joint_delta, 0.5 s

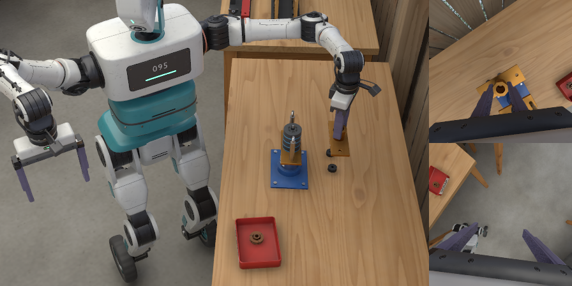R joints -31 138 40 66 127 -104 10, 472 -407 1193, 0 0 -100, 0 -100 0, 128. L joints 97 64 -82 82 -89 105 55, 485 438 1010, 0 1 -100, 59 -81 -1, 39. Torso joints 345. Camera 1532 -491 2301, -64 31 -70, 45 89 -2

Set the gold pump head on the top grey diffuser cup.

R501497499505499503502500 L630488471657623567696461 T502
